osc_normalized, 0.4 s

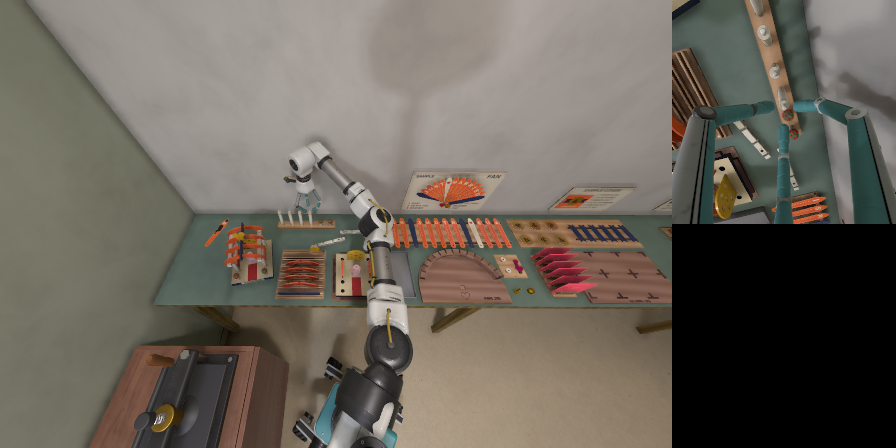R 598 -610 149, 3 -5 -100, -25 -97 4, 29, tips 0 -21 199, 18 10 200, -18 10 199. Base. Head -59 53. Camera 130 -75 964, 30 -51 -80, -86 -51 0

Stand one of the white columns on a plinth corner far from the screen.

[0.009, -0.010, -0.215, 0.000, 0.000, 0.000, 0.67, 0.000, 0.000, 0.000, 0.000, 0.000, 0.000, 0.000, 0.000, 0.000, 0.000, 0.000, 0.000, 0.000, 0.000]
